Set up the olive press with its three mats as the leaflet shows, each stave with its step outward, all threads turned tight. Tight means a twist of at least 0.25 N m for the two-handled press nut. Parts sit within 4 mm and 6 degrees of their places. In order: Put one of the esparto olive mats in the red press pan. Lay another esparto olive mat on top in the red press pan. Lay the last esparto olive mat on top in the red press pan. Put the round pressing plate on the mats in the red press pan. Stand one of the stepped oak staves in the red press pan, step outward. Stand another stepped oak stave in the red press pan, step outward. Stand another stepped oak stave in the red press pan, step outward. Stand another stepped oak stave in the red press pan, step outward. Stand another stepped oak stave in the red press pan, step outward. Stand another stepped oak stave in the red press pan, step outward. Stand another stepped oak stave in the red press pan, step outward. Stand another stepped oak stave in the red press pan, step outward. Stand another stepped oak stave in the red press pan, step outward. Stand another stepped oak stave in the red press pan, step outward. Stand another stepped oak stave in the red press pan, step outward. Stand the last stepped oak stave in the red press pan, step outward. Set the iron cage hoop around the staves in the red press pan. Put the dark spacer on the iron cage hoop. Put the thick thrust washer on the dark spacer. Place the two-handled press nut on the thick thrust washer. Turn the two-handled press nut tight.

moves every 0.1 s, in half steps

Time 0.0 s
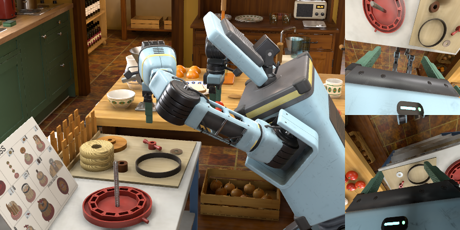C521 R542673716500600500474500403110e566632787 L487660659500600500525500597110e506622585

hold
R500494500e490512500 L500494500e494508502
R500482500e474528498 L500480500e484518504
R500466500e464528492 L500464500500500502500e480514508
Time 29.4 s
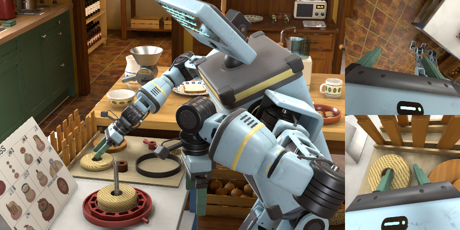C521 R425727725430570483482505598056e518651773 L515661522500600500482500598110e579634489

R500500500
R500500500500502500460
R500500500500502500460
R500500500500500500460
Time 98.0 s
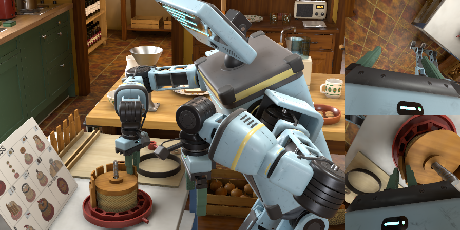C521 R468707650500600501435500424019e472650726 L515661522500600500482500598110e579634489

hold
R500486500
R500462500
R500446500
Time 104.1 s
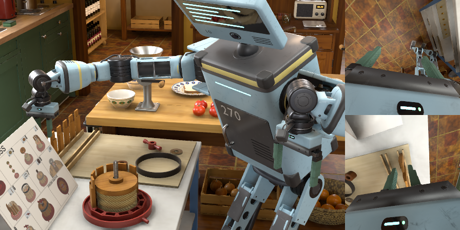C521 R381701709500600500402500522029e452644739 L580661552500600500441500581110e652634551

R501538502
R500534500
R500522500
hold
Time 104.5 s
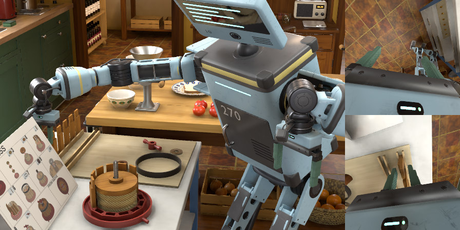C521 R381708709500600500402500522029e452647739 L580661552500600500441500581110e652634551

hold
R500500500500500500470
hold
hold
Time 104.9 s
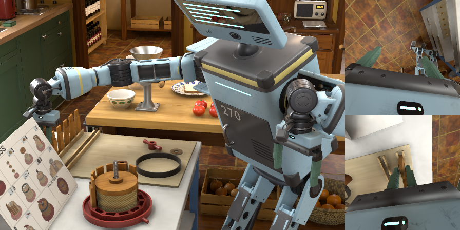C521 R381708710500600500402500522011e452647739 L580661552500600500441500581110e652634551

hold
hold
hold
R500472500
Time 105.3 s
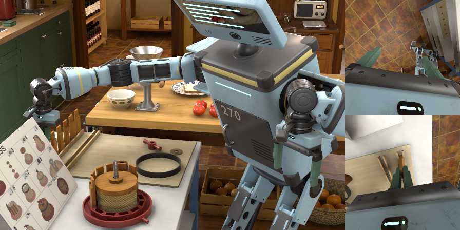C521 R381708710500600500402500522006e452647739 L580661552500600500441500581110e652634551

R503442497500504500500
R523426484500516500500e502464527
R546426464500528500500
R566428447500542500500
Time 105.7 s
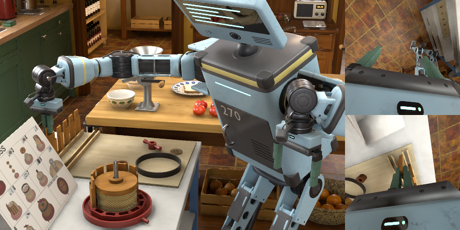C521 R387693704499600500407499536006e453641744 L580661552500600500441500581110e652634551

R578430437499552498500
R584428429499556496500
R586430428499556496500
R584432426500556497500
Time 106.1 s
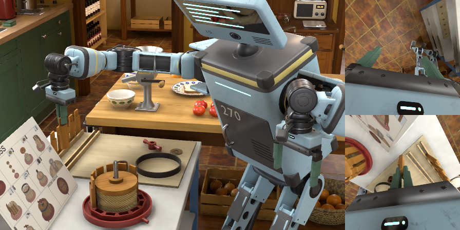C521 R405678690499600500429499570006e454637748 L580661552500600500441500581110e652634551

R582436420499560498500
R578446413499562498500
R576454404500564497500e489478447
R570468397500566497500
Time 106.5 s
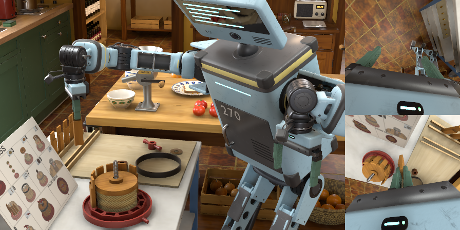C521 R421667671499600500467500594006e452633740 L580661552500600500441500581110e652634551

R562480390499568498500e490474420
R553494382499570498500e495474410
R544506382499568498500e499482399
R537518380500566500500e506494395
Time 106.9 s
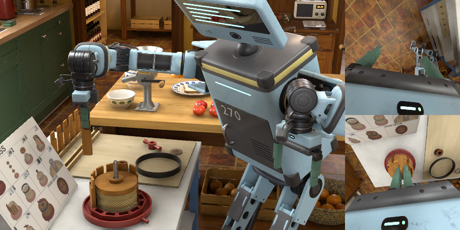C521 R432666646500600500517500599006e451628721 L580661552500600500441500581110e652633551

R533526378500566500500
R530526378498566501500
R530532386498562501500
R521556419498544501500
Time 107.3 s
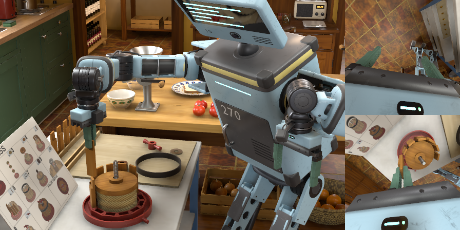C521 R439673621499600500559500581006e455629697 L580661552500600500441500581110e652633551

R510584455497524500500
R500598484499510498500
R497592500
R501576504
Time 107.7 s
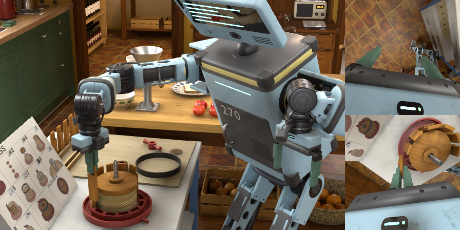C521 R439692618500600500564500577006e457638692 L580661552500600500441500581110e652633551

R504556505498500501500
R503530503
hold
hold
hold
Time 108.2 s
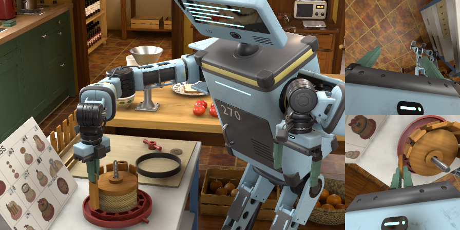C521 R439698618499600500564501576006e457642693 L580661552500600500441500581110e652633551

R508506506
R514514514502502499500
R514518514
R511518509
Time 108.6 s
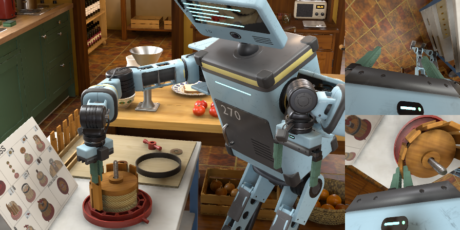C521 R442701620500600500565500576006e456643695 L580661552500600500441500581110e652633551

R505520503
R501524502
R500528500
R500530500
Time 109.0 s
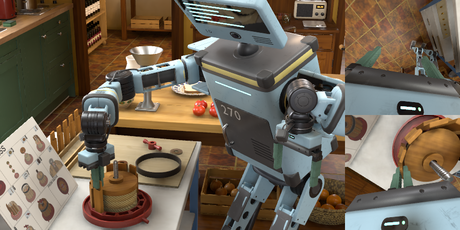C521 R442706621500600500565500576006e456646696 L580661552500600500441500581110e652633551

R500518500
R500506500
hold
hold
R500502500500500500513
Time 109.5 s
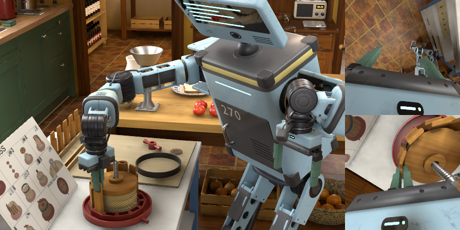C521 R442707621500600500565500576006e456647696 L580661552500600500441500581110e652633551

hold
hold
hold
R501484502
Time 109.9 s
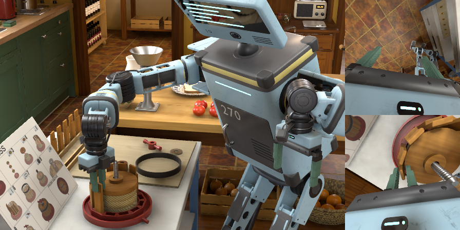C521 R442707621500600500565500576019e456647696 L580661552500600500441500581110e652633551

R501456502
R493440516500492500510
R482444547501474502500
R469464581500458500500
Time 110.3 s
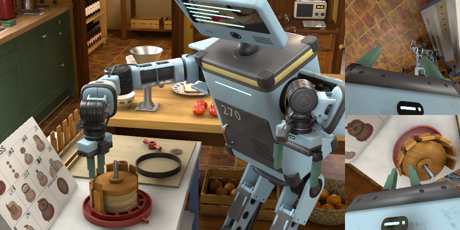C521 R440696627499600501555500583029e454642700 L580661552500600500441500581110e652633551

R460480607500446500500
R454494620502438499500
R453496621500436500500
R451496619500436500500e499490608
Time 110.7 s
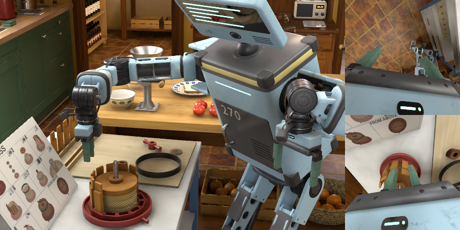C521 R430694652499600500513500599029e451641723 L580661552500600500441500581110e652633551

R450496618500436500500e506488600
R444496617500434500500
R440494616500436500500
R438496612501436502500
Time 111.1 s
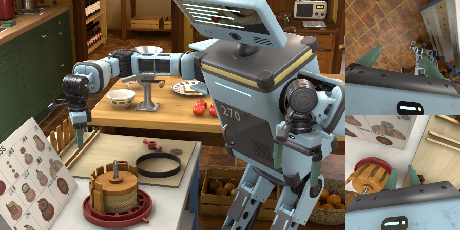C521 R418693677499600499466501594029e453639744 L580661552500600500441500581110e652634551

R435496609503436500500
R431496608503436500500
R425496607500434500500
R423496604500434500500
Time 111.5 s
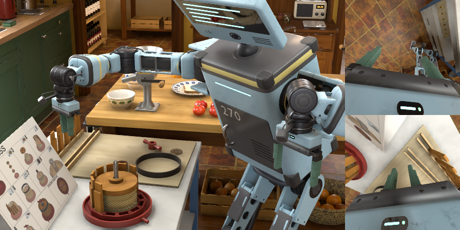C521 R403693701500600500427501568029e457639755 L580661552500600500441500581110e652634551

R420494601501436502500e509490514
R423496598500438503500
R428496592500442503500
R446510572501454502500
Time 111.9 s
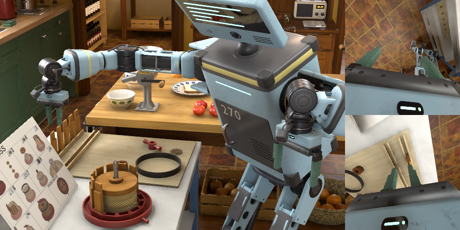C521 R388692721500600499405501531029e457638756 L580661552500600500441500581110e652633551

R465526542501472502500
R481530518501486502500
R493516504
R500504500501498502500
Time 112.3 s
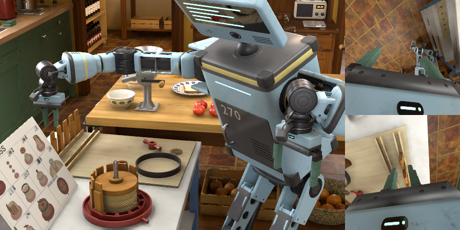C521 R385696725500600499402500522029e456639753 L580661552500600500441500581110e652633551

hold
R500500500
R499510498
R499526498
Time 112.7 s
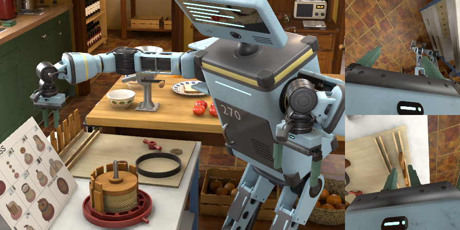C521 R385698725500600500402500521029e456640754 L580661552500600500441500581110e652633551

R499538498
R499538498
R502536499
R500534500
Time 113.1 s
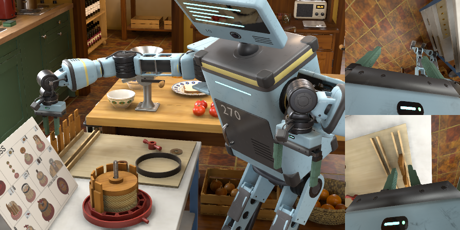C521 R385706725500600500402500522029e456643753 L580661552500600500441500581110e652633551

R500526500
hold
hold
R500500500500500500470
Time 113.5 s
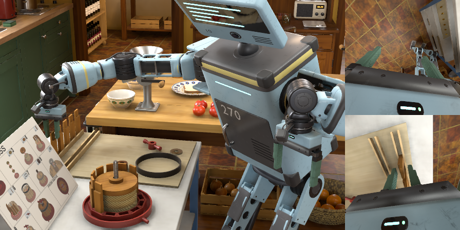C521 R385708725500600500402500521029e456644752 L580661552500600500441500581110e652633551

hold
hold
hold
hold
hold
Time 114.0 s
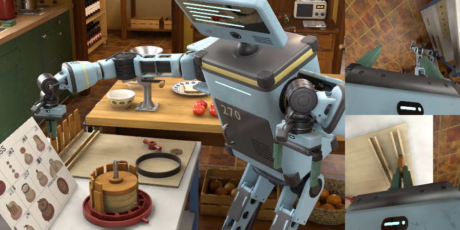C521 R385708725500600500402500521006e456644752 L580661552500600500441500581110e652633551

R500470500
R505442496500502500500
R521432472500510500500
R540442445500522500500
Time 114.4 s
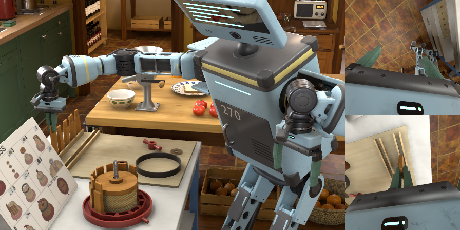C521 R386699723500600500403500525006e456641754 L580661552500600500441500581110e652633551

R556450421500532500500
R568454406499538498500e500480503
R571458401500540497500
R573458400500542497500
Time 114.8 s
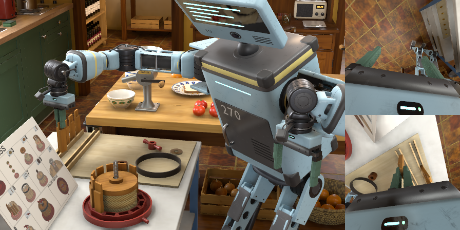C521 R400689704499600500413499549006e457637755 L580661552500600500441500581110e652633551

R573458400499542498500
R573458400499542498500
R571460401499542498500
R572458400499542498500e485480448
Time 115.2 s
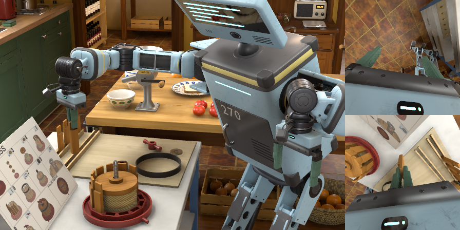C521 R415680682499600500432500573006e454635748 L580661552500600500441500581110e652633551

R572460400500540497500e485474439
R570460400502540499500
R567464396500542500500
R567468394500544500500
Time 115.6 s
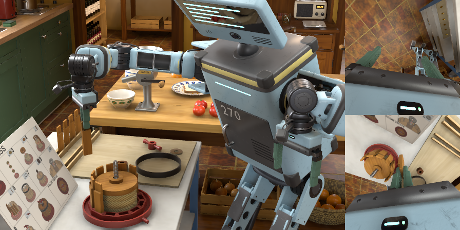C521 R430671661499600500457499590006e451630733 L580661552500600500441500581110e652633551

R566474389499544498500
R562480388499544498500
R555494386500544500500
R550506382500544500500
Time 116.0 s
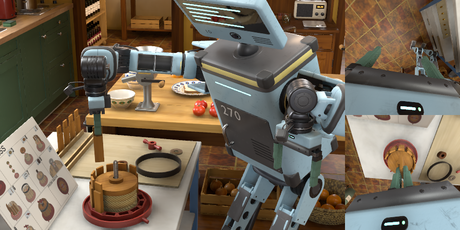C521 R443667636500600500488500599006e452627711 L580661552500600500441500581110e652633551

R541520381500542500500
R534532385498538501500
R521560417498528501500
R511586457498516501500
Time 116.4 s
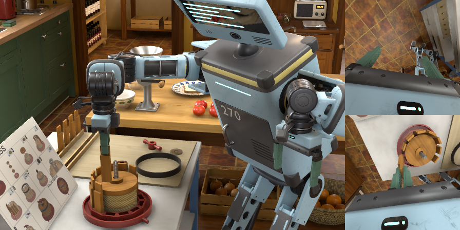C521 R451675614500600501515499599006e458629689 L580661552500600500441500581110e652633551

R501598486
R499592498
R501578504499500498500e496532508
R502556506
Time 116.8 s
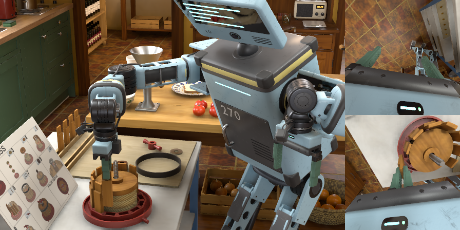C521 R451694612500600500518500598006e458638688 L580661552500600500441500581110e652634551

R501530504
hold
R498500501
hold
R500502503
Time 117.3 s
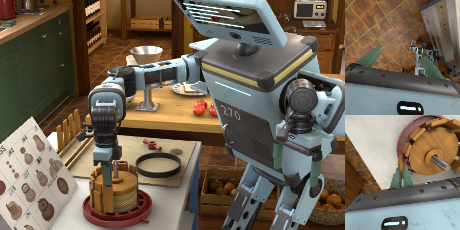C521 R451698613500600500518500598006e458640689 L580661552500600500441500581110e652633551

R501506510
R501512517501502502500
R503516519
R503518513
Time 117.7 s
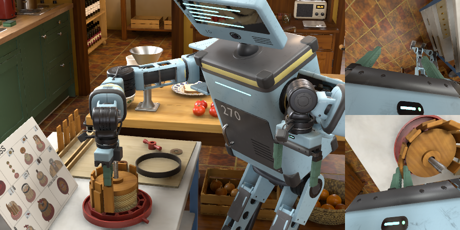C521 R451700615499600500519500598006e457641692 L580661552500600500441500581110e652633551

R502520506
R500522500
R499526498
R500530500
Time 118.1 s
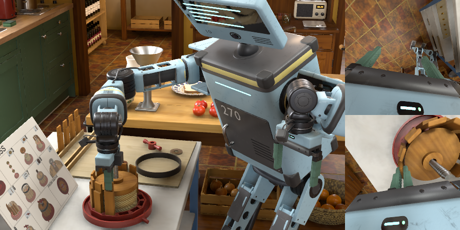C521 R451705616499600500519500598006e457644692 L580661552500600500441500581110e652633551

R500520500
hold
R498502501
hold
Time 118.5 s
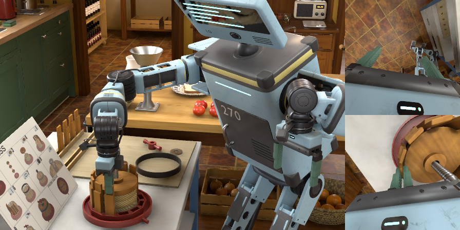C521 R452707616499600500519500598006e457645692 L580661552500600500441500581110e652633551

R498502501500500500513
hold
hold
hold
R500494500
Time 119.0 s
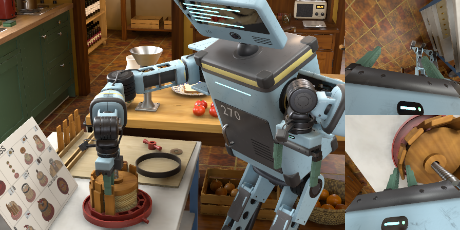C521 R451708616500600500519500598019e457645692 L580661552500600500441500581110e652633551

R500472500
R498448504500498500510
R484442524500490500500
R466452550502480499500
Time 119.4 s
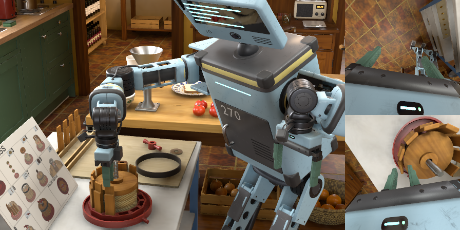C521 R450699618499600500516500599029e456641695 L580661552500600500441500581110e652633551

R447470576500472500500
R437488592500466500500
R430496600500462500500
R430496600500460500500
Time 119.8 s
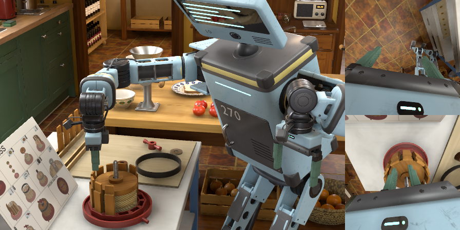C521 R437695637499600500492500600029e451639712 L580661552500600500441500581110e652633551

R432496602500460500500
R433496601500460500500
R436496604500462500500
R437498605501462502500e506492576
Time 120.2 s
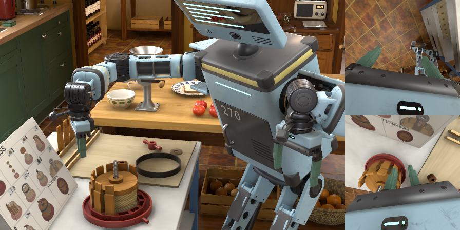C521 R423694659500600500463500593029e451639731 L580661552500600500441500581110e652633551

R438498607501460502500e511490575
R441496607500460500500
R442496611500460500500
R446496610501460502500
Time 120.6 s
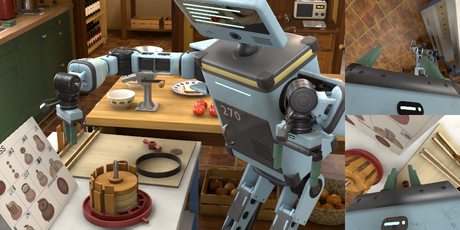C521 R410693682500600499438500578029e453637746 L580661552500600500441500581110e652634551

R449496613501460502500
R452496614500460500500
R455496614500460500500
R456496615501460502500
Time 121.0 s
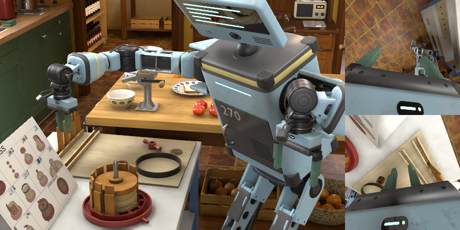C521 R400692706500600499418500557029e458638758 L580661552500600500441500581110e652634551

R457496617501460502500
R456496615503462500500e513492525
R460498607503464500500
R464502593501468502500
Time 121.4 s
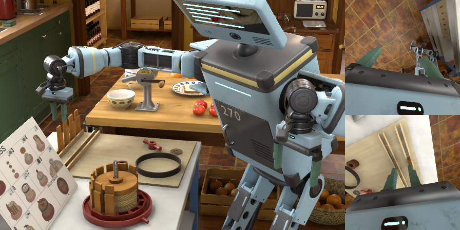C521 R391691731500600500405500532029e461637764 L580661552500600500441500581110e652634551

R478518561500478500500
R487532532500488500500
R495524509
hold
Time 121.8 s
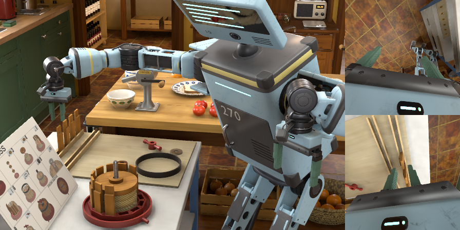C521 R388696740500600500402500521029e461638764 L580661552500600500441500581110e652634551

R500500500
hold
R500504500
R500518500
R500534500
